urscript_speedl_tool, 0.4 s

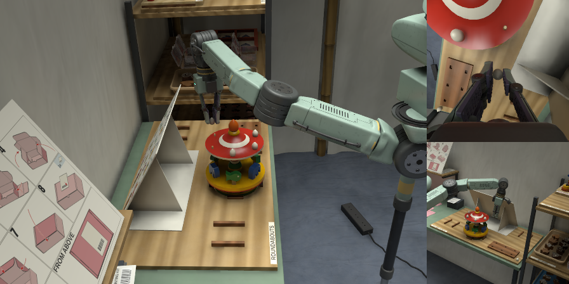R -47 720 1318, 3 99 -12, -97 0 -26, 16. Base. Camera 916, -3 53 85, 100 6 0

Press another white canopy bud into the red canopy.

speedl(in_tool([0.153, 0.032, -0.011, 0.16, 0.08, -1.01]), a=5)
rq_move(236)
set_base([0.000, 0.000, 0.000])
